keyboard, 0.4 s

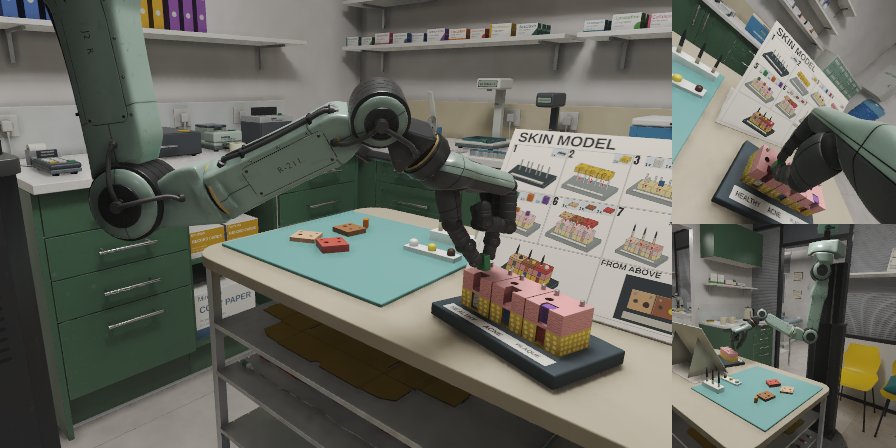R 211 233 692, 24 97 -1, 90 -22 37, 0, tips 20 43 148, 22 69 150, 8 54 76, -13 51 68. Base. Camera 347, 0 27 96, 100 -1 0

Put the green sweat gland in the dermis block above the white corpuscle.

> f3 s1 i1 l3 ring 0 1 0
